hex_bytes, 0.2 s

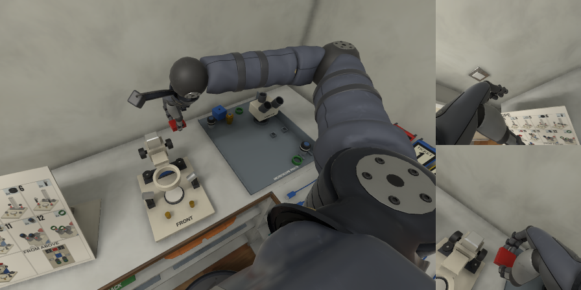R -120 400 417, -1 100 0, -48 0 88, 28, tips 14 26 124, 24 69 125, 6 69 125, -10 43 56, -22 42 50. L -475 201 176, 0 100 0, 65 0 -76, 96, tips 15 12 123, 21 -106 124, 4 -106 125, -13 -107 122, -28 -104 102. Base. Head -40 50. Camera 644, 0 77 64, 100 0 0

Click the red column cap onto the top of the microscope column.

9EE84B7667FF805862DB7800800800800800800800800800800800800800800800800800800800800800000800800800800800800800800800800800800800800800800800800800800
